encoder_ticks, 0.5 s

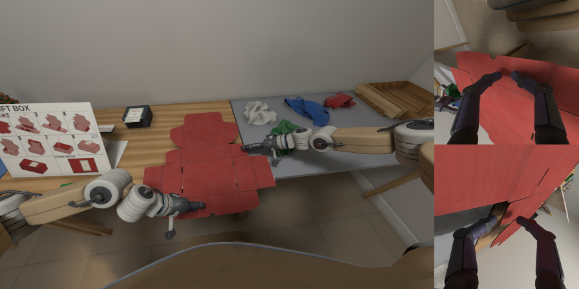R joints 73 46 -116 77 1 25 27, 494 -196 835, 34 77 -55, -41 64 65, 34, tips 0 -26 146, 0 25 147. L joints 47 33 -79 121 -54 -35 58, 259 40 810, 10 -55 -83, 6 83 -55, 15, tips 0 15 146, 0 -16 146. Torso joints 508. Base. Head -7 51. Camera 97 -11 1372, 63 -8 -78, -12 -99 0
2877,2572,731,2924,2059,2333,2354,34,0,-26,146,0,25,147,2582,2424,1144,3427,1435,1647,2712,15,0,15,146,0,-16,146,508,0,0,2048,1968,2625

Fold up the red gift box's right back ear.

2870,2543,745,2946,2051,2280,2360,34,0,-26,146,0,24,147,2668,2358,1164,3377,1360,1683,2856,17,0,17,146,0,-16,147,509,0,0,2048,1968,2625
